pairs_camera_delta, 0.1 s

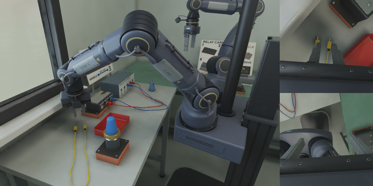R 287 -266 1033, 0 91 42, 53 -36 77, 110. L -268 89 790, -9 74 67, 95 -15 28, 26. Base. Camera 499, 0 -91 -42

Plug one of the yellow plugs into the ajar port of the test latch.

R: position x=+0 y=+0 z=+0 | L: position x=-15 y=+24 z=-15 rotation rx=+0.5 ry=+1.3 rz=+1.6 | base forward=+0 left=+0 turn_left=+0.0
